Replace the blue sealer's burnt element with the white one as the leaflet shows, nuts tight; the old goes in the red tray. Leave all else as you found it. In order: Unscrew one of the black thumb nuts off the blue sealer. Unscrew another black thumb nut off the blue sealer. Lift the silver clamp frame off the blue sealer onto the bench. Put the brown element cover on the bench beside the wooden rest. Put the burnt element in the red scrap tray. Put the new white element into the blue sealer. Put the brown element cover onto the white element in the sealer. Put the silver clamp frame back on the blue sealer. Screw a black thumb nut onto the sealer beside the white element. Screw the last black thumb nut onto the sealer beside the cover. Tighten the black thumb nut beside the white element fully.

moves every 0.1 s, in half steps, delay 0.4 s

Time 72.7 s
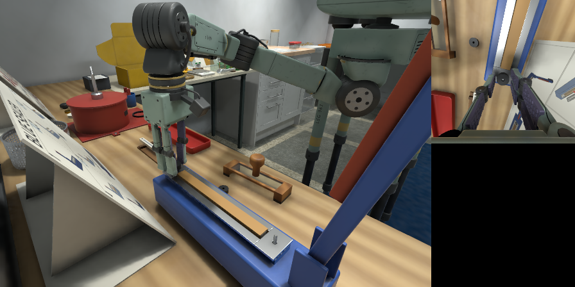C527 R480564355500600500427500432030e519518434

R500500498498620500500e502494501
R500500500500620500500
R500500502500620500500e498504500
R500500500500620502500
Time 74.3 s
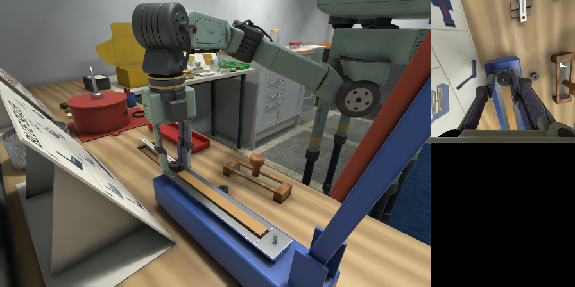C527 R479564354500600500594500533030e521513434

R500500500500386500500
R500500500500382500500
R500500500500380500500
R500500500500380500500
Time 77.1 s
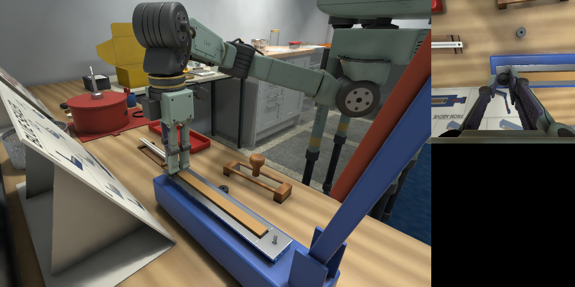C527 R480564355500600500568500427022e516526434

R500502500500596500500
R500500502500618500500
R502500500500622500500
R502500500500620500500
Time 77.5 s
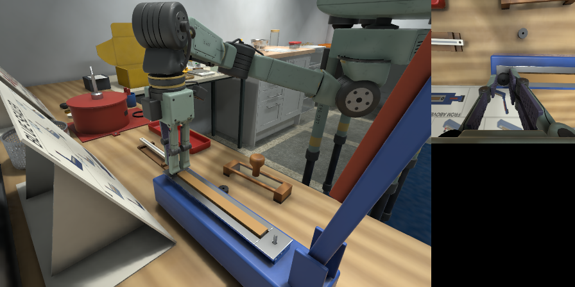C527 R480564354500600500564500423026e516526434

R500500500500618500500
R500500500500622500500
R500500500500622500500
R500500500500622500500
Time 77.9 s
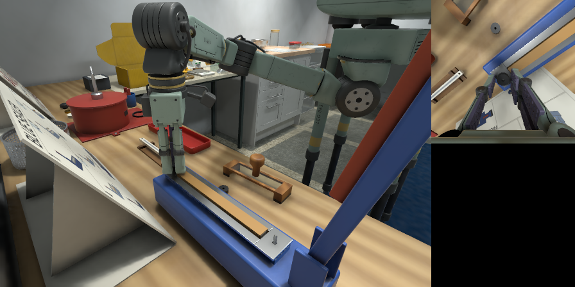C527 R480564355500600500485500401030e517522434

R500500500500622500500
R500500500500618500500
R500500500500620502500
R500498500500622502500
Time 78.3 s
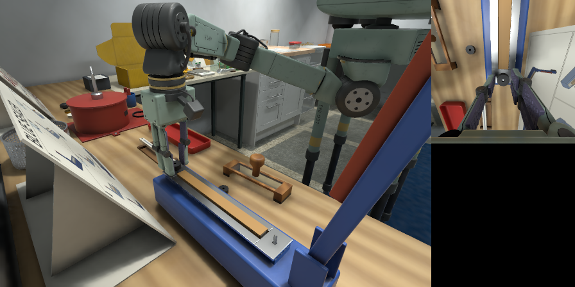C527 R480564355500600500413500450030e519518434

R500500498498620500500e502494501
R500500498498622500500
R500502500500624500500e498504500
R500498500500622500500e498504500
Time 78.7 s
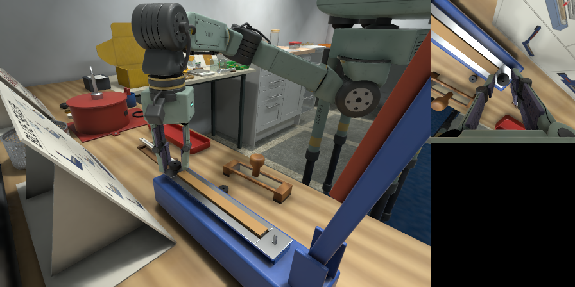C527 R480564355500600501406500535030e521513434

R500500500500618500500
R498500500500620500500e500502500
R500500500500620500500
R500502500500620500500e498502500
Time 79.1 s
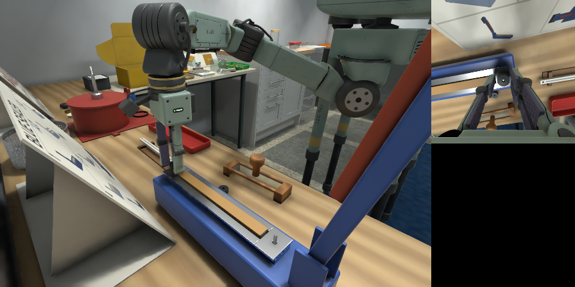C527 R480564354500600500469500595030e521514434

R500498500500620502500e496506501
R500500500500618500500
R498502500500612500488
R500500500500572500500
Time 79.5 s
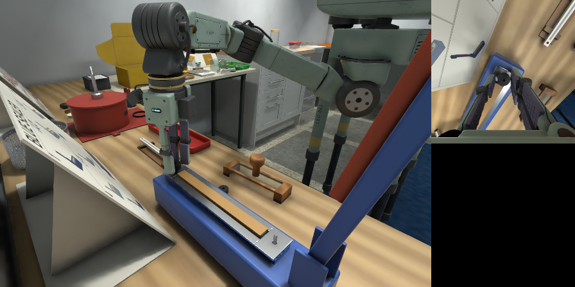C527 R479564354500600500555500584030e521513434

R502498500500514500500
R500500502500452500500
R500500500500404500500
R500500500500382500500
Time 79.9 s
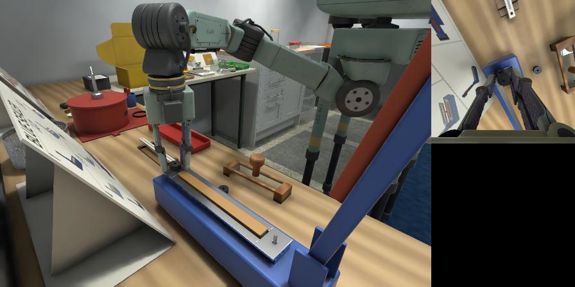C527 R479564354500600500599500517029e521511434

R500500500500382500500
R500500500500380500500
R500500500500382500500
R500500500502378500500
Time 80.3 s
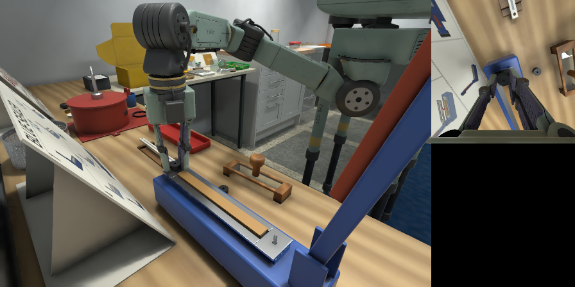C527 R480564354500600500583500556022e520514434

R500500500502382500500
R500500500500380500500
R500500500500380500500
R500500500500382500500
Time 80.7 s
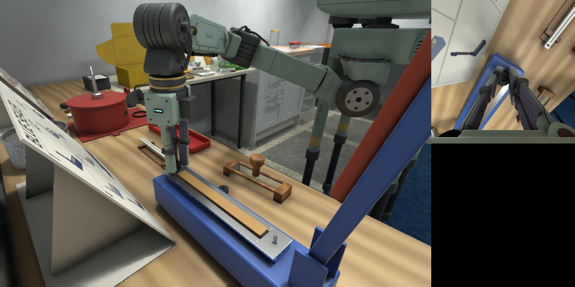C527 R480564354500600500508500600022e518519435

R500500500500378500500
R500500498500380500500e500502498
R498500499500378500500
R498500499500380500500
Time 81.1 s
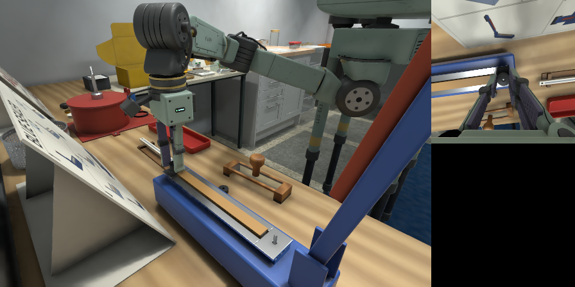C527 R480564355500600500428500569022e517523434

R500500498500380500500
R500500498500382498500e504488501
R500500498500380498500
R500500498500382500500
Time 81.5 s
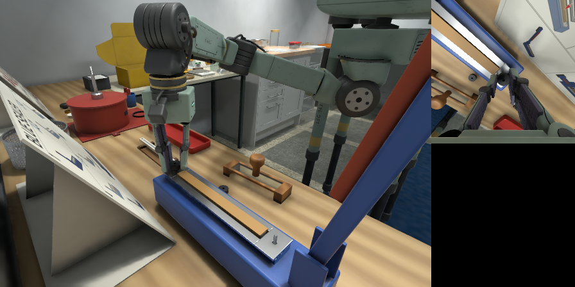C527 R480564355500600500401500487022e517524434

R500500498500380500500
R500500498500380500500e502490501
R500500498500378498500
R500500498500378500500
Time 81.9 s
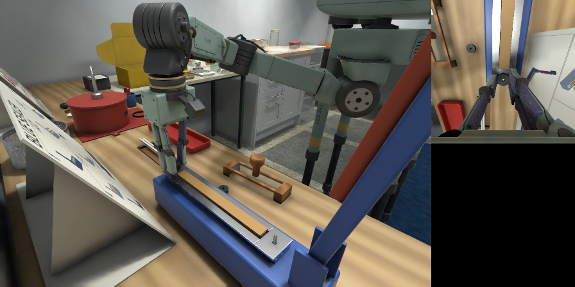C527 R480564355500600500447500415022e517524434

R500500498500390500500
R500500498500428500500
R500500500500474500500
hold
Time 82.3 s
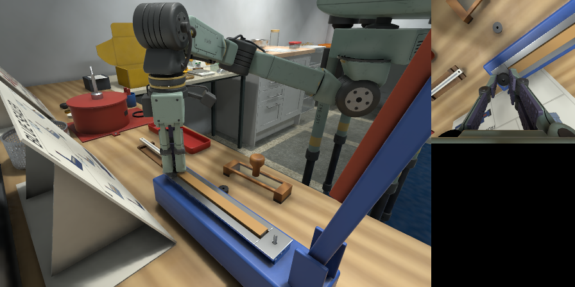C527 R479564355500600500532500405022e517525434

hold
R502500500500550500510
R502500500500600500508
R502500500500620500500e507476502
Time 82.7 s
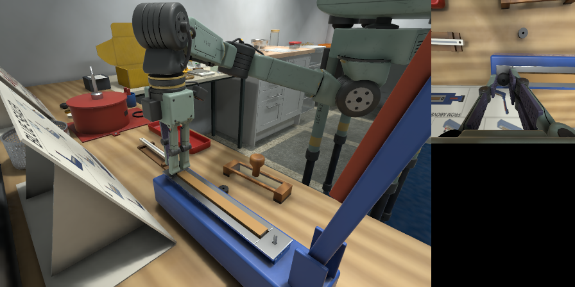C527 R479564355500600500568500427022e516526434

R500500500500618500500
R498500500500620500500
R500500500498622500500
R500500500498620500500
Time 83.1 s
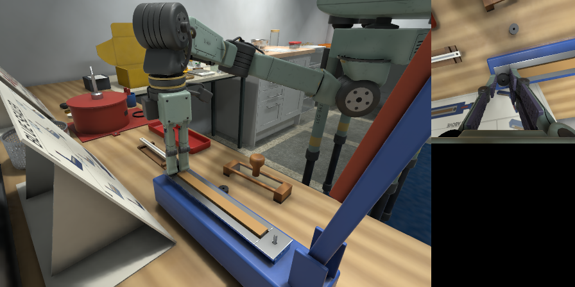C527 R480564355500600500528500404030e517523434

R502498500500622500500
R500500500500622500500
R500500498500620500500
R500500500500622500500
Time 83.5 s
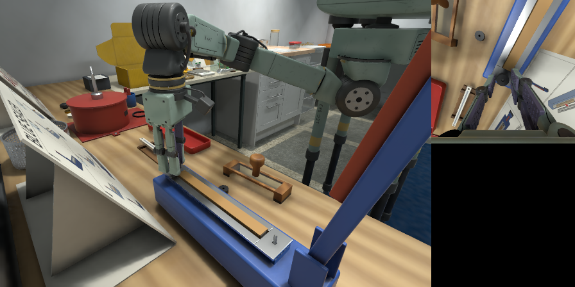C527 R480564355500600500444500417030e519519435

R502498500498620500500e506486500
R500500500498620500500e502496501
R500500500500620500500
R500500500500620500500e498502499
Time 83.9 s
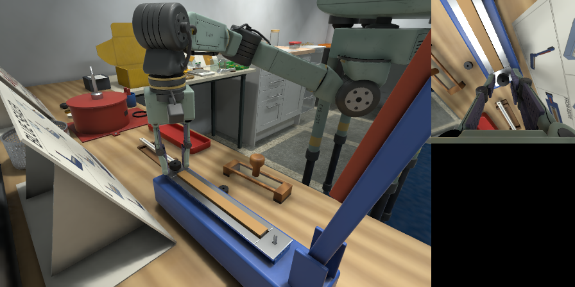C527 R480564354500600501400500492030e520514434

R500500500500618500500
R498502500500620500500e498504500
R498500500500618502500e498506499
R500500500500618500500
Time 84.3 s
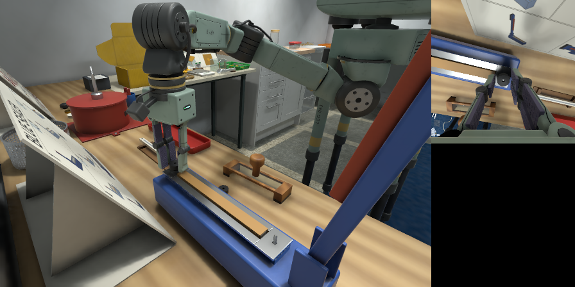C527 R480564354500600500431500573030e521513434

R500500500500622500500e498504499
R500498500500624500500
R500502500500622500500e500498500
R500500500500620500500e498504500
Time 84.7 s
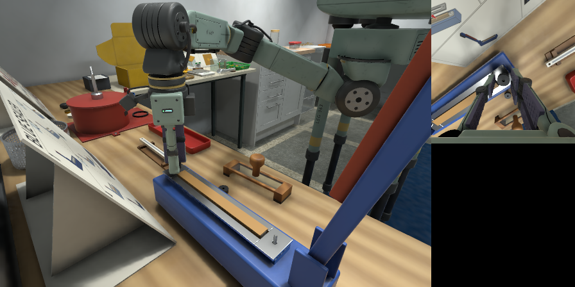C527 R480564354500600500512500599030e521513434

R500500500500614500488
R498500500500566500500
R500500500500512500500
R500500500500452500500
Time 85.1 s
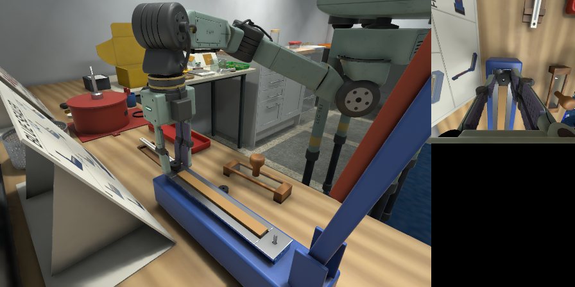C527 R480564354500600500586500552030e520514434

R500500498500406500500
R500500498500384500500
R500500498500378500500
R500500498500376500500e490530501
